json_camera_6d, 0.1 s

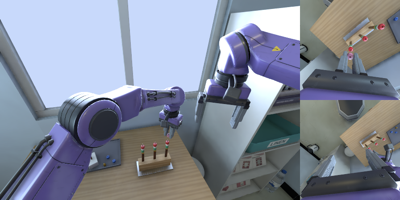R 202 62 387, 0 86 51, -97 -13 21, 94. L 94 167 612, 0 86 51, -80 -31 52, 19. Base. Camera 700, 0 -86 -51
{"right": {"position": [0.202, 0.062, 0.387], "rotation": [-0.247, 0.496, -0.832, -0.969, -0.129, 0.211], "gripper": 0.094}, "left": {"position": [0.094, 0.167, 0.612], "rotation": [-0.600, 0.410, -0.686, -0.800, -0.307, 0.516], "gripper": 0.019}, "base": [0.000, 0.000, 0.000]}

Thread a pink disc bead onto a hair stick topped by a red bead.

{"right": {"position": [0.202, 0.062, 0.387], "rotation": [-0.248, 0.496, -0.832, -0.969, -0.129, 0.211], "gripper": 0.094}, "left": {"position": [0.093, 0.170, 0.614], "rotation": [-0.600, 0.411, -0.687, -0.800, -0.307, 0.515], "gripper": 0.000}, "base": [0.000, 0.000, 0.000]}
